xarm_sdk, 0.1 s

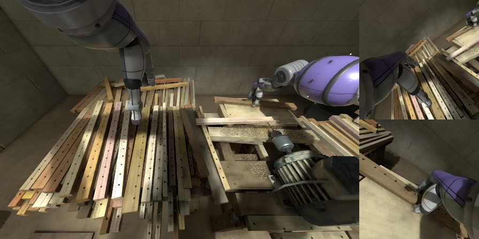R 778 -375 17, 0 0 -100, 99 -13 0, 37, tips 15 20 124, 21 73 125, 4 70 125, -12 69 122. L 471 68 256, 0 0 -100, -100 0 0, 96, tips 15 12 123, 21 -106 124, 4 -106 125, -13 -107 122. Camera 276 0 385, 71 0 -71, 0 -100 0
right.set_servo_cartesian([778.0, -374.7, 17.0, 180.0, 0.2, 82.7])
right.set_gripper_position(327)
right.move_thumb(15.1, 19.6, 124.5)
right.move_index(20.8, 72.9, 125.3)
right.move_middle(4.2, 70.2, 125.5)
right.move_ring(-12.3, 69.3, 121.9)
left.set_servo_cartesian([471.2, 68.4, 255.6, -180.0, 0.0, -90.0])
left.set_gripper_position(850)
left.move_thumb(15.1, 12.0, 123.1)
left.move_index(21.1, -105.7, 124.2)
left.move_middle(4.0, -106.2, 125.3)
left.move_ring(-12.5, -106.9, 121.6)

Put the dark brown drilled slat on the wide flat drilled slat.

right.set_servo_cartesian([778.0, -374.7, 17.1, 180.0, 0.2, 82.7])
right.set_gripper_position(160)
right.move_thumb(18.1, 52.6, 113.5)
right.move_index(20.8, 53.9, 120.4)
right.move_middle(4.2, 63.2, 122.5)
right.move_ring(-12.3, 65.3, 120.8)
